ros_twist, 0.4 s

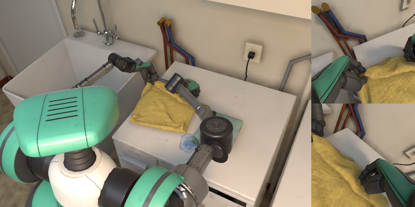R 667 26 863, 6 0 -100, 100 0 6, 0, tips 15 51 119, 21 57 124, 4 55 123, -12 55 121, -28 57 109. L 677 201 882, 0 -38 -92, -100 5 -2, 0, tips 16 -44 122, 22 -57 125, 4 -54 124, -12 -51 122, -28 -54 109. Base. Camera -197 -417 1831, 57 40 -71, 50 -86 -9

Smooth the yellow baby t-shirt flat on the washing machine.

right_twist: {linear: {x: 0.002, y: 0.001, z: 0.009}, angular: {x: 0.00, y: -0.02, z: 0.00}}
right_gripper: {position: 0.000}
right_thumb: {thumb_x: -0.011, thumb_y: -0.062, thumb_z: 0.035}
right_index: {index_x: 0.003, index_y: 0.032, index_z: 0.016}
right_middle: {middle_x: -0.001, middle_y: 0.004, middle_z: 0.009}
right_ring: {ring_x: 0.000, ring_y: -0.013, ring_z: 0.000}
right_little: {little_x: 0.001, little_y: -0.019, little_z: 0.000}
left_twist: {linear: {x: 0.000, y: 0.000, z: 0.000}, angular: {x: 0.00, y: 0.00, z: 0.00}}
left_gripper: {position: 0.000}
left_thumb: {thumb_x: 0.000, thumb_y: 0.000, thumb_z: 0.000}
left_index: {index_x: 0.000, index_y: 0.000, index_z: 0.000}
left_middle: {middle_x: 0.000, middle_y: 0.000, middle_z: 0.000}
left_ring: {ring_x: 0.000, ring_y: 0.000, ring_z: 0.000}
left_little: {little_x: 0.000, little_y: 0.000, little_z: 0.000}
cmd_vel: {linear: {x: 0.000, y: 0.000}, angular: {z: 0.000}}
